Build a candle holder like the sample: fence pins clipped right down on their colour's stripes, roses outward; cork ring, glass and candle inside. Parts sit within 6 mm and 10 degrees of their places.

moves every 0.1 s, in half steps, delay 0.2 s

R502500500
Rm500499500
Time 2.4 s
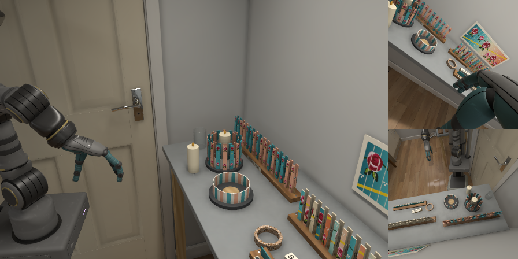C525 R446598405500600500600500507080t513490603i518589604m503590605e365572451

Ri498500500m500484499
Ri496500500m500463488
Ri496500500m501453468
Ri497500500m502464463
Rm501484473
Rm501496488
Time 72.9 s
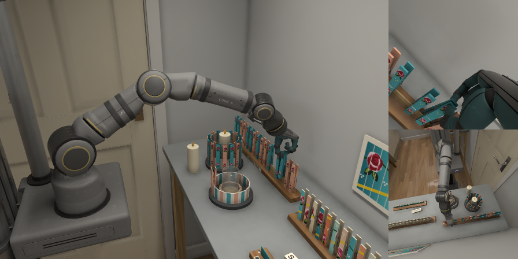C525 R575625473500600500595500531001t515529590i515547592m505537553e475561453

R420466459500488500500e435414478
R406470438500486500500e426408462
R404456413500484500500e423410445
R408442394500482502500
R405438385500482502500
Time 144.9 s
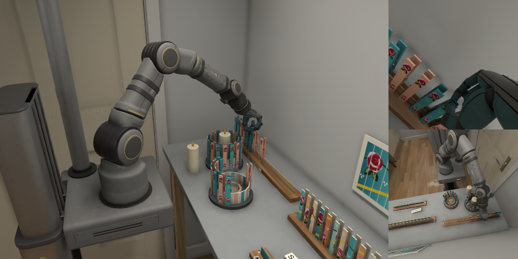C525 R557631526500600500595500532000t515532590i515550591m505538552e480546473

R500384498500506500500
R496358497500516500500
R491344494500532500500
R482344489500554500500
R473356479500574500500
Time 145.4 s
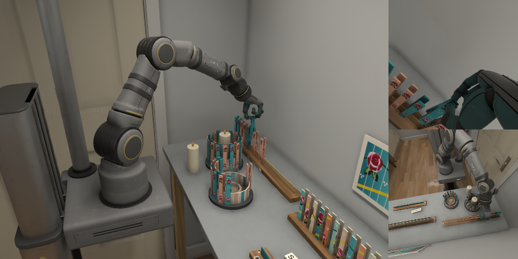C525 R557615526500600500596500529000t515532590i515549591m505538552e477541468

R470384464500592500500
R471412450500604500500
R474444430498612500500
R479470417498614500500
R481492403498614500500
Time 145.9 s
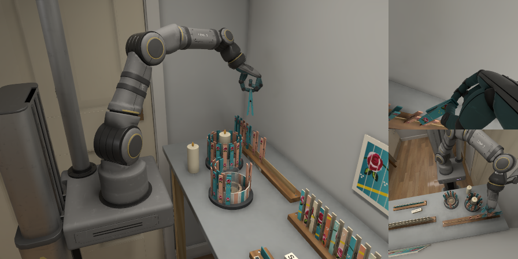C525 R552588521500600501598500479000t515532590i515549591m505538552e470539469

R482506397498612500500
R479516391498612500500
R475526390498610502500
R473536391498610502500
R472544397500610502500
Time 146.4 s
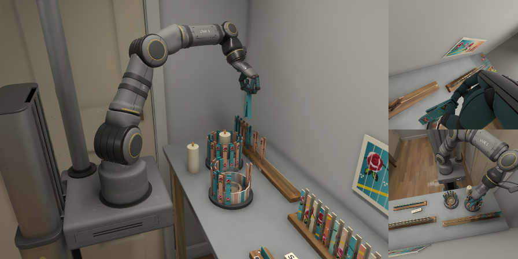C525 R548585503500600501553500415000t515532590i515549591m505538552e472541472

R474556410498612502500
R478566423500612500500
R483578436498612502500
R490588445500610500500
R495598450500604502500
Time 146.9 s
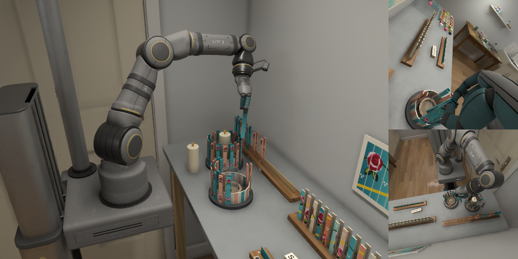C525 R542594484500600500478500402000t515532590i515549591m505538552e476543472

R500604455500594500500
R503592462500570500500
R503570470500544500500
R502540480
R502518490500508500500
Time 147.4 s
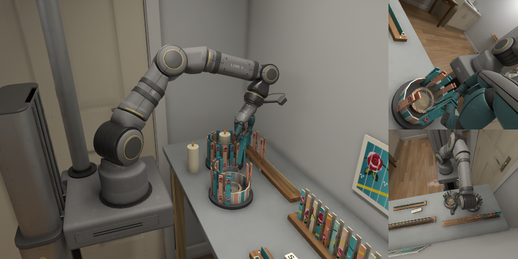C525 R541614474500600500420500440000t515532590i515549591m505538552e486550473

R501506496
hold
hold
hold
R505500497
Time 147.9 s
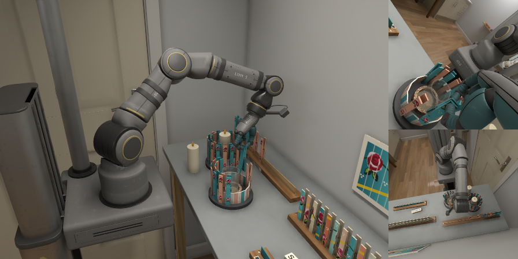C525 R541619471500600500415500447000t515532590i515549591m505538552e488552473

R511502496498500498500
R513508494496500497500
R513514494494500497500
R509522494
R505528493
R501538494
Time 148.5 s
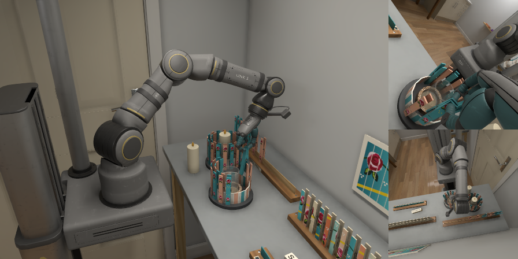C525 R543621471501600498415500447000t515532590i515549591m505538552e489553473

R501544494
R501544496
R499540496
R498530498
R498520498
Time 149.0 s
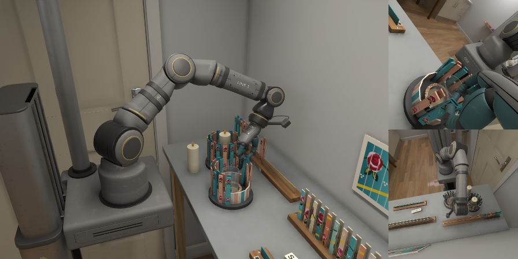C525 R543629470501600497415500447000t515532590i515549591m505538552e491556474

hold
hold
hold
Rt501511494i502489494
R500500498500498500500t500504498i500496498
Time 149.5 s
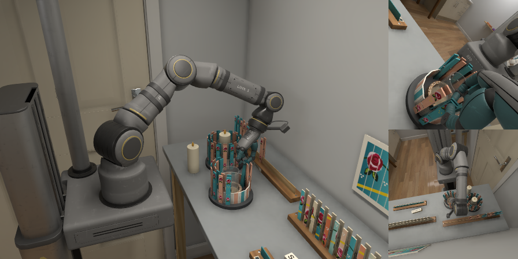C525 R543632470501600497415500447000t515532590i515549591m505538552e492557475

Rt500499500i500501500
Rt500499500
R502502500t501500499i501499499
R502498500t500499499i500500499
R502484500t500495500i499504499m500500502
R502468500t499490501i499507499m500499505
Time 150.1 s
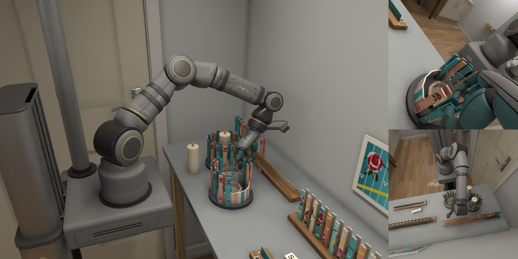C525 R543632470502600497415500447004t515529590i515553592m505538552e491557475

R501452504502486500500i499507499
R499444514502468500500t499495500i499504500m500500505
R500444533502440500500i500500501m500500505
R500448553500418500500
R504460570500402500500i500499500m500499503
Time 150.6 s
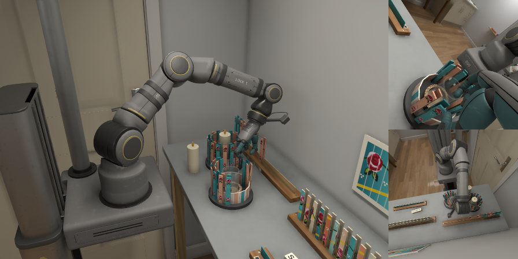C525 R543625471502600498421500439017t514519591i514561591m505537558e489555475

R506468578500394500500
R509480585500392500500
R510486589500392502500
R514492592500392502500
R516496592500392500500
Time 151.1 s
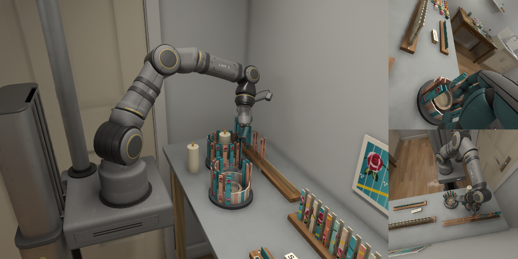C525 R544617486502600500479500402016t514519590i514560591m505536562e480550477

R517496595500392500500
R517494595500392500500
R520494593500392500500
R520494591500392500500
R523496587500392500500
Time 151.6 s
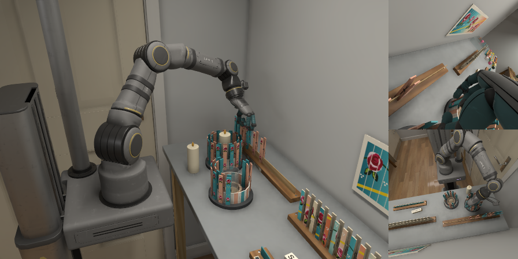C525 R547616505501600500553500415016t514519590i514560591m505536562e473547479

R523500586500390500500
R526512580502390500500
R527524574502392500500
R527536564502396500500
R525546551500406500500
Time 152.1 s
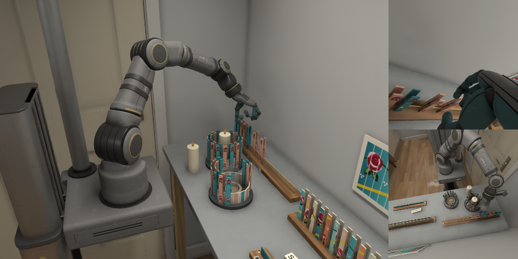C525 R552617524500600500597500477016t514519590i514560591m505536562e472544476

R519552532502430498500
R511552516502458500500t500502500i500497500
R506548503502480500500i500498500
R504542499t501506499i501494498m500500498
R503528496t500501500i500499500m500500501
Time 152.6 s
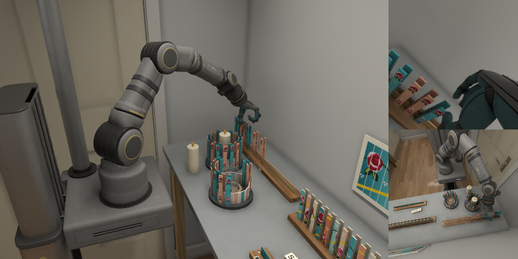C525 R555626533500600500595500530014t514520590i514558591m505536562e479546473

Rt501504499i501495499m500500499
R500504498t500499501i500502501m500500501
hold
hold
Rt500499500
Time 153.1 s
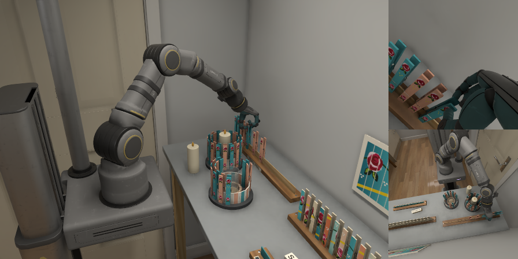C525 R555631533500600500595500532009t514524590i515555591m505536562e480547474

Rt500505500i500495500
Ri500495500
Ri500495500
R500498498
Ri500501500
Rt500499499i500497499
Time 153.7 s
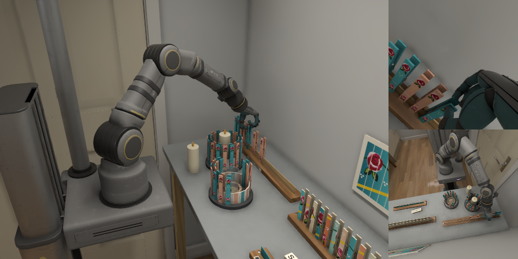C525 R555631533500600500595500531005t514527591i515553592m505536562e480547474

Rt501505496i502491495m500500498
Rt502511493i503486492m500500497
Rt502512493i503486492
Rt501514493i502485492m500500497
Rm500500497
Ri502487493
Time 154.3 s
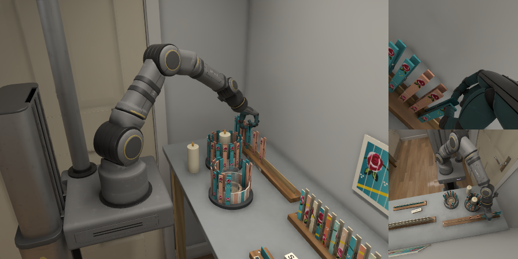C525 R555631533500600500595500531002t515528589i516550591m506536559e480547474

Rt502514493i502487493m500500497
hold
Rt502515493i503486492m500500497
hold
hold
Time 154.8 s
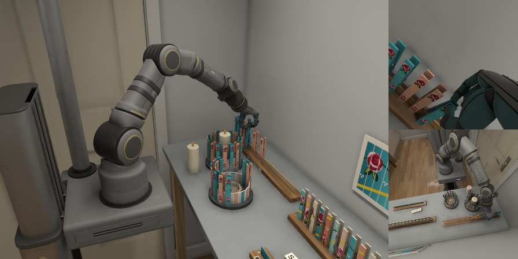C525 R555631533500600500595500531000t515529590i515548591m506536555e480547474

Rt501515491i503486490m500501499
hold
hold
hold
R500482498
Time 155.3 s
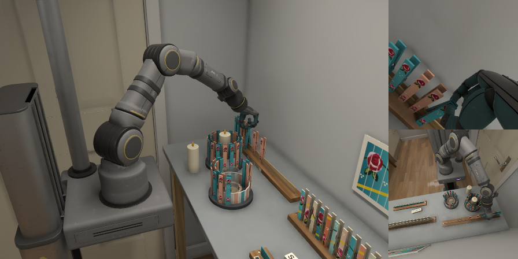C525 R555631533500600500595500531000t515530590i516547592m506537553e480547474

R500462498
R500430498
R501404496500496500500
R500378490500484500500
R499362482500470500500
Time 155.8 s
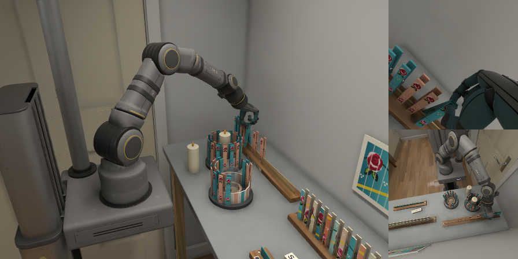C525 R555626533500600500595500531000t514531590i516547592m506537553e480546473

R500352467500454500500
R498350455500440500500
R495362436500428502500t503513492m500501500
R492378421500416500500
R487406402500408500500
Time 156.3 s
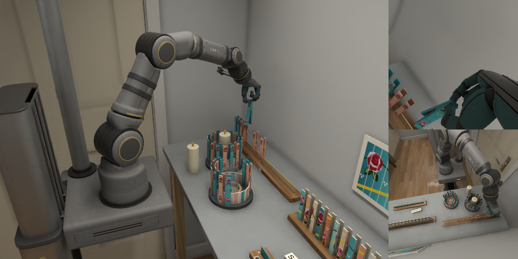C525 R555599529500600500586500551000t514531590i516547592m506537553e478537460

R486434388500402500500
R482464375502400500500
R483486369502400502500
R482502365502402502500
R483512361502402502500
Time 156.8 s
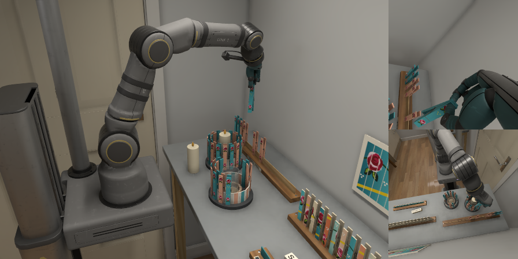C525 R552581509501600499540501592000t515531590i516547592m506538553e477533444

R485520357502404502500
R486524355500406502500
R488530355500406502500
R489538358498406502500
R492554364497406504500
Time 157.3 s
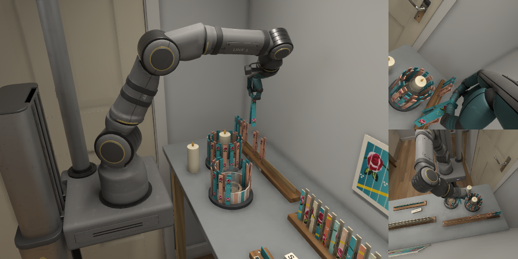C525 R549583481501600501473500596000t515531590i516547592m506538553e483535436

R494570375497406504500
R494594399497408504500
R493616428498412502500
R489632472498426502500
R486632510498442502500
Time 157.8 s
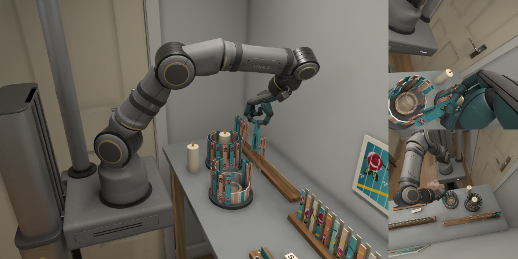C525 R547593455501600501420500559000t515531590i516547592m506538553e493542430

R486608532498464500500
R488574534498480500500
R491540525
R496516511500496500500
R499504504
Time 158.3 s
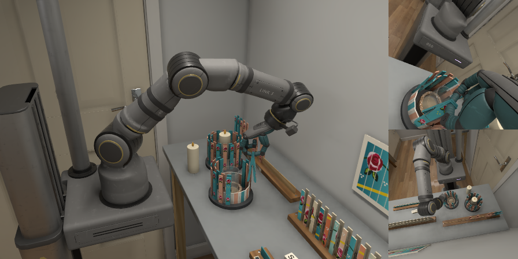C525 R545617455500600500403500524000t515531590i516547592m506538553e499547432

hold
hold
hold
R501504504
R501510508
R500522510
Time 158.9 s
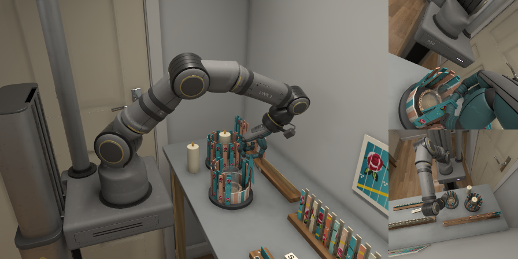C525 R544619457500600500403500523000t515531590i516547592m506538553e500548432

R500532510
R501542506
R501546504
R502544502
R500540500
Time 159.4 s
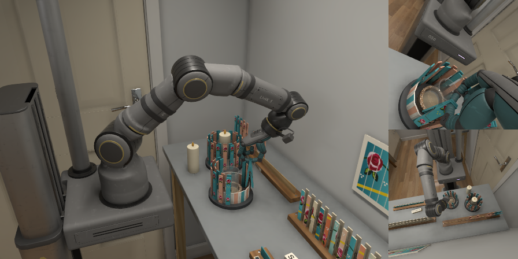C525 R544625459500600500403500523000t515531590i516547592m506538553e501549433

R500528500e507508507
R500520500
hold
R500504500
hold
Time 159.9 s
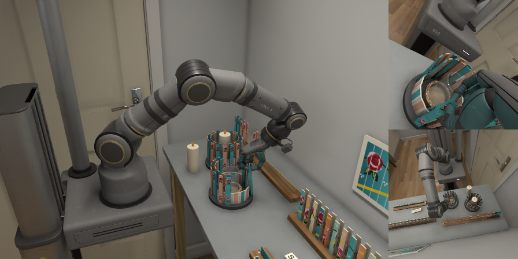C525 R544632459500600500403500523000t515531590i516547592m506538553e504552433

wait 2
Rt501507497i501492496
Rt500501500i500499500
Rt500499500i500501500
Rt500500499i500500499
Rt500501498i500500498
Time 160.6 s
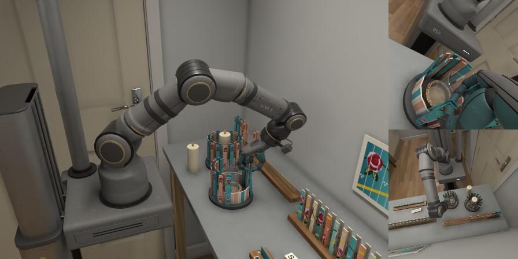C525 R544632459500600500403500523002t515528591i516549593m506538553e504552434

R500498500t500500499i500501499
R500484500t499494499i499508499m500499503
R500468500500502500500t499491501i498511499m500498506
R500454502500512500500t499491501i499508499m500498506
R501448506500526500500t499497500i499503500m500500506
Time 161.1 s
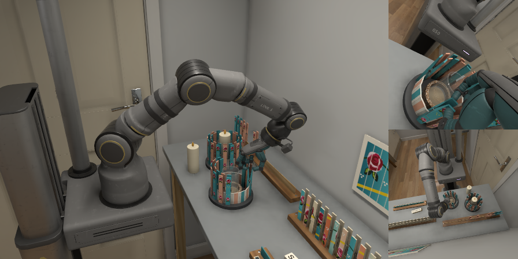C525 R545631459500600500403500523010t515523590i515555592m506537554e504552434

R503444517500552500500t500501499i500499500
R505442527500576500500
R507444540500594500500m500500502
R509448548500604500500t500501500
R510456555502608500500
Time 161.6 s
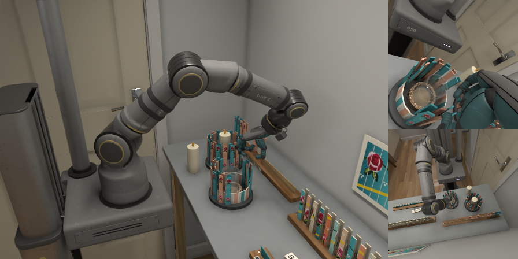C525 R545620462500600500414500551016t514519590i514560591m506537561e499547433

R514462559502610500500
R515468562502610500500
R518472566502608500500
R522476569500608500500
R524482569500608500500
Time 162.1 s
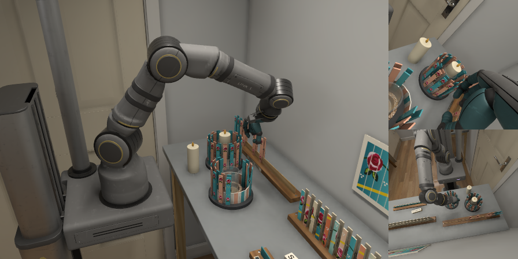C525 R547612474500600500473500596016t514520590i514559591m506537563e488538433

R527488572500610500500
R531496575502608498500
R537508578500606498500
R543520577500602498500
R549536578500594498500
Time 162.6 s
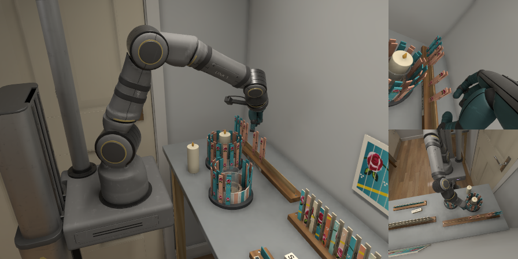C525 R553609488499600499548501588016t514520590i514559591m506537563e476532438

R553552577502586498500
R549562566501570496500
R540570550499556496500
R525566529499536496500
R514562515498520498500t500502500i500498500
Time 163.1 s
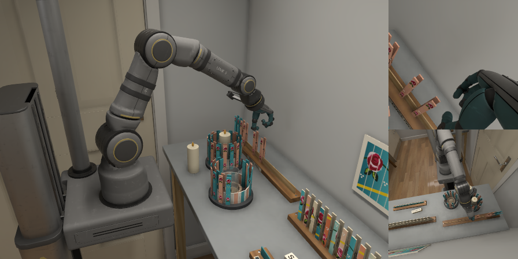C525 R562618503499600501590501543016t514520590i514559591m506537563e479535452

R506554503m500500499
R502546498t500501500i500499500m499500500
R500530498t500502499i500497499m500500499
Rt500507498i501493498m500500498
Rt500499500i500499500m500500501
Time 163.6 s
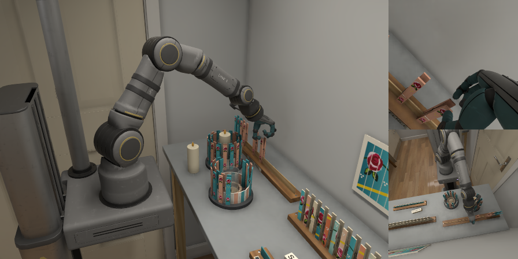C525 R564630506500600500595500532013t514521590i514558591m505537562e482541463

Rt500499501m500500501
hold
hold
R500500498t500504500i500496500
Rt501505500
Ri501496501
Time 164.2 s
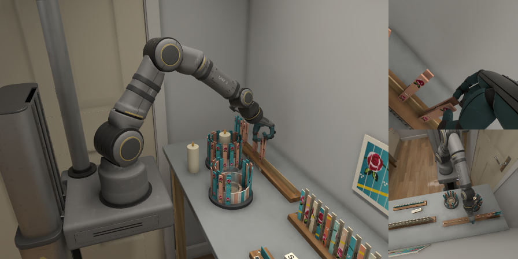C525 R564631506500600500595500532011t514522590i514556591m505537562e482541464

R500500500
Ri500501500
hold
Rt500502498i501494497m500500499
R500500498t501508495i502488494m500500497
Rt501512493i503485492
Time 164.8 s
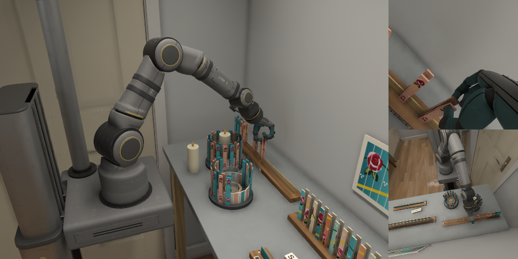C525 R564631506500600500595500532005t515527590i515554592m505537562e482541464

Rm500500497
Rt501513493i503486493m500500497
Rt501513494
Rt501513494m500500497
Rt502514493i503487493
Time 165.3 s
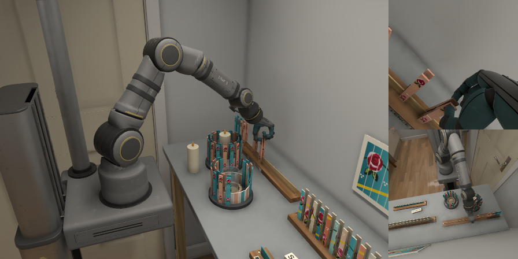C525 R564631506500600500595500532002t515528589i515549590m505537558e482541464

hold
Rt502514492i503486492m500500498
hold
hold
Rt501514492m500501499
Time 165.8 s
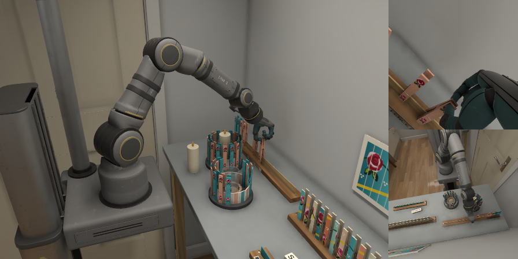C525 R564631506500600500595500532000t516529590i515548591m505537555e482541464

hold
R500488498
R500470498
R500444498500502500500
R500422498
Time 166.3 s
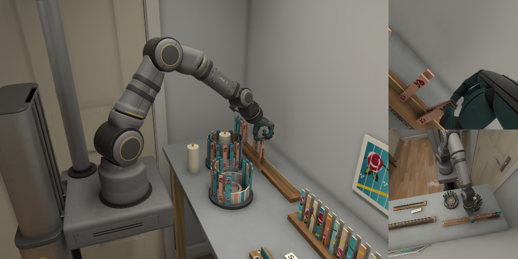C525 R564630506500600500595500532000t516529590i515547591m505538553e482541464

R495422493500518500500
R490434488500542500500
R482458478500570500500
R475474469500592500500
R471486460500606500500
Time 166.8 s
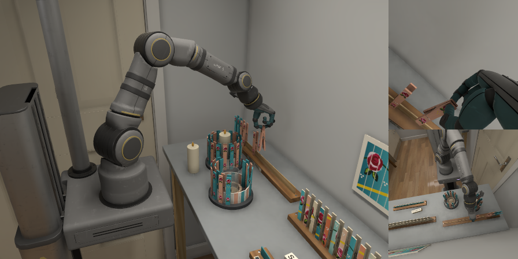C525 R563617505500600500598500519000t516530590i515547591m505538553e477537462

R469494456498614498500
R468498453498616498500
R466502455498616500500
R462504454498614500500
R459508456498614500500
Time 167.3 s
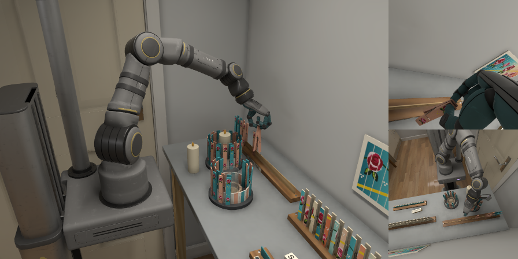C525 R557615497500600501585500448000t516530590i515547591m505538553e469540472

R455510455500614500500
R453510455500614502500
R451510455500614502500
R452512453500614502500
R452512449500612502500
